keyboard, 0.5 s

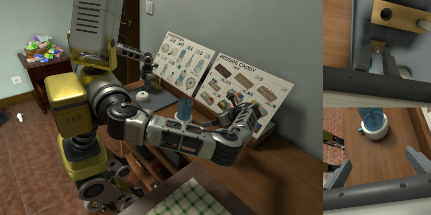R 278 612 731, -46 69 56, 77 0 63, 110. L -52 730 1178, 0 100 0, 61 0 -79, 23. Base. Camera 759, 4 60 80, 100 -6 0

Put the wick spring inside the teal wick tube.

L> f3 x16
